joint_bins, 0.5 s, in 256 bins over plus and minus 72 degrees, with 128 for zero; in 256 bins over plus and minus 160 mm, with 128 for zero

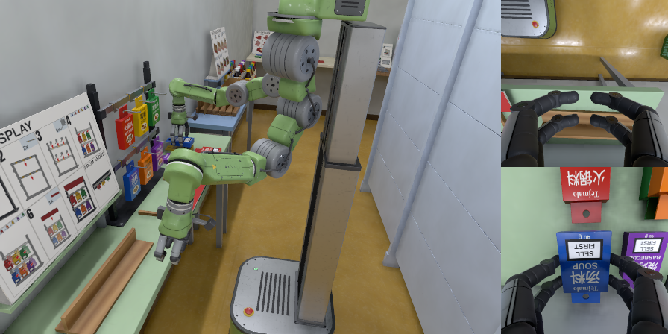R joints 15 16 39 37 36 -112 -70, 576 -331 60, 1 0 -100, -3 100 0, 65, tips 18 -40 146, 18 41 147, -18 41 147, -18 -40 146. L joints 55 -25 57 78 56 -131 -95, 322 481 112, 17 0 -99, 0 100 0, 15, tips 18 15 130, 18 -15 131, -18 -15 131, -18 16 131. Torso joints 741. Base. Camera 75 1075 698, 9 -88 -47, -99 -14 6

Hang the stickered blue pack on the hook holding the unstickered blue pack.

118 75 157 178 130 126 146 102 128 126 128 128 130 128 128 130 128 128 126 129 128 128 128 128 128 128 128 29 128 128 128 128 128 128 128 128 128 128 128 128 128 128 128 128
